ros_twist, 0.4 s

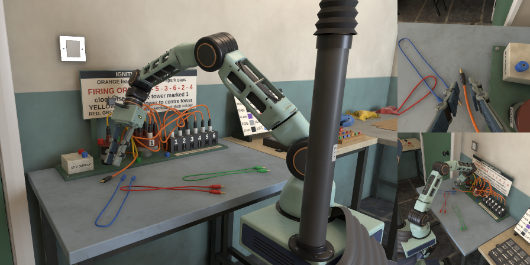R 536 317 67, -21 47 -85, 91 41 0, 24. Base. Camera -398 655 387, 79 -57 -23, -58 -81 2

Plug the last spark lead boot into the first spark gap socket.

twist: {linear: {x: -0.023, y: 0.041, z: -0.087}, angular: {x: 0.04, y: 0.01, z: 0.00}}
gripper: {position: 0.024}
cmd_vel: {linear: {x: 0.000, y: 0.000}, angular: {z: 0.000}}
